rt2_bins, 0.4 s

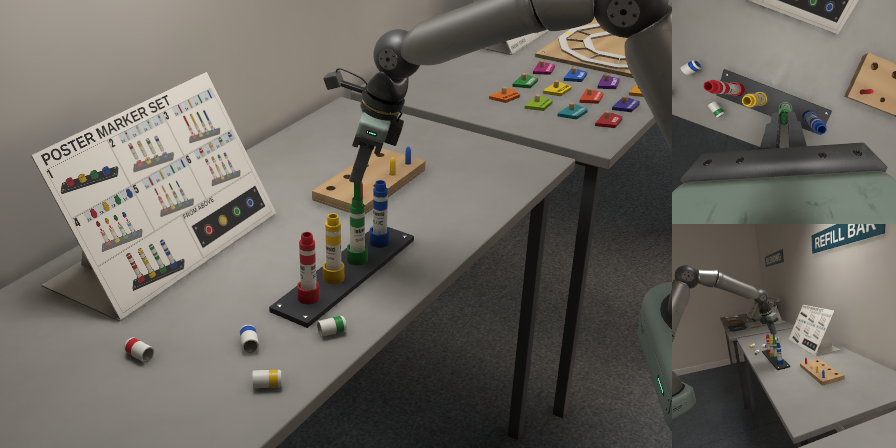R 609 -179 965, 29 -2 -96, -10 -100 0, 11. Base. Camera 529 1259 1712, 7 -86 -51, -100 -7 -1

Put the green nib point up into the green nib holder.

0 128 128 108 128 128 128 255 128 128 128
